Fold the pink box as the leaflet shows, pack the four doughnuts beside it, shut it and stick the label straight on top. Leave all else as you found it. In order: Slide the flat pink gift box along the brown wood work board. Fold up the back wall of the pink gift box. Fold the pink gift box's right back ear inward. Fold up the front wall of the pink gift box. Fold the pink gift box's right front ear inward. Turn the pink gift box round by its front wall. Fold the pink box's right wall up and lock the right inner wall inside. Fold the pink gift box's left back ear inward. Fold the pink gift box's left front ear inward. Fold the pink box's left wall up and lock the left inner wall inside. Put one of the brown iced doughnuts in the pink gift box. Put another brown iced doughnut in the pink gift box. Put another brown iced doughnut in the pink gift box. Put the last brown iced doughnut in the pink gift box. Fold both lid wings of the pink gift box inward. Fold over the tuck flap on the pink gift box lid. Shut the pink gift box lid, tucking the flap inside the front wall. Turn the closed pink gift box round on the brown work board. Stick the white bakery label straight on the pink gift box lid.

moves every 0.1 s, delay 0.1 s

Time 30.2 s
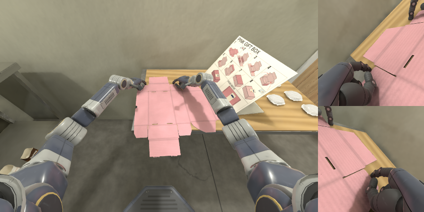C549 R536638407490598519454478586000t533578594i529613620m506541564r490538558l478537554e574600302 L468637403508598520464522409000t533422594i528388620m505460564r490462559l478462555e418597300 E500549

R500500477499501500500 L501500481499502500500
R500500474499502500500i501495502 L500500478
R500500472499502500500i501495502 L500500477500502501500i500504502e489507488
R500500471499502500500 L500500477500503501500e489506488
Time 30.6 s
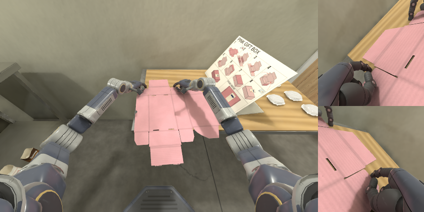C549 R537637397490598519456478587000t533578594i529612621m506541564r490538558l478537554e578607294 L468637395509598520462521410000t533422594i529389620m505460564r490462559l478462555e414601295 E500549

R500501471 L501501477e491507487
R500501473500501499500i500495501 L501501477499502500500i500504502
R500501478499501499500 L500501481
R500501484499501500500 L500501487
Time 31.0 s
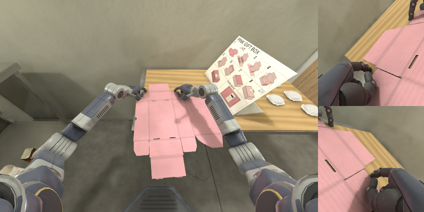C549 R537637386491598520459478588000t533578594i529610621m506541564r490538558l478537554e581614285 L468637386509598520459522411000t533422594i529389621m505460564r490462559l478462555e409605289 E500549

R500501491 L500501493499501500500
R500499497i500495502 L500500498i500504501
R500494502 L500494502i500505501
R500485504 L500484505i500504501
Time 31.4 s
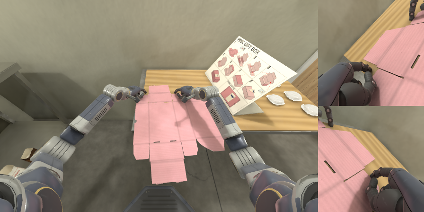C549 R537637383491598519459479589000t533578594i529609621m506541564r490538558l478537554e581617282 L468637384510598520459522412000t533422594i529390621m505460564r490462559l478462555e408606287 E500549

R500469501i500498501e507485514 L500468502
R500455496i500503499 L500456496i500498499
R501450494i500504499 L500450493i500497499
R500453494i500504499 L500453493e493477512
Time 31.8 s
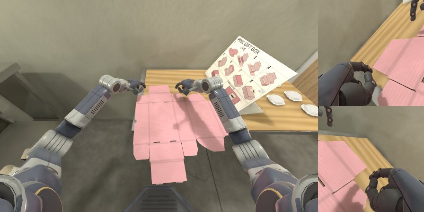C549 R537623383491598519459479589000t533578594i529607622m506541564r490538558l478537554e583612287 L468623384509598519458521412000t533422594i529392622m505460564r490462559l478462555e407601290 E500549

R499471496 L500471496
R499490498
hold
hold
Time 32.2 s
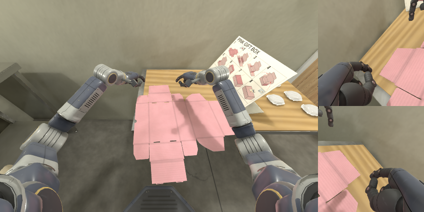C549 R537613382491598519459479589000t533578594i529610622m506541564r490538558l478537554e585607291 L468613383509598519458521412000t533422594i529390621m505460564r490462559l478462555e405595293 E500549

L501499499 B499500500
B494498500
B485494500
B473489500
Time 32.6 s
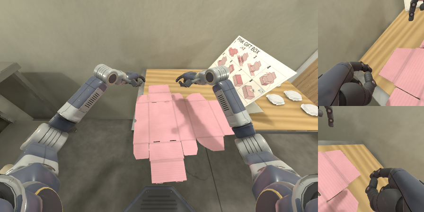C549 R537613382491598519459479589000t533578594i529610622m506541564r490538558l478537554e585607290 L468613382509598519458521411000t533422594i529390621m505460564r490462559l478462555e405595293 E500549

B462485499
B453482499
B447479499
B443478499
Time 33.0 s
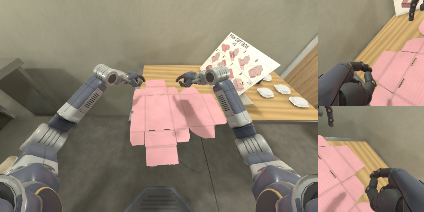C549 R537613382491598519459479589000t533578594i529610622m506541564r490538558l478537554e584607293 L468612382509598519458521412000t533422594i529390621m505460564r490462559l478462555e404595296 E500549

B440477499
B440477499
B442477499
B446479499
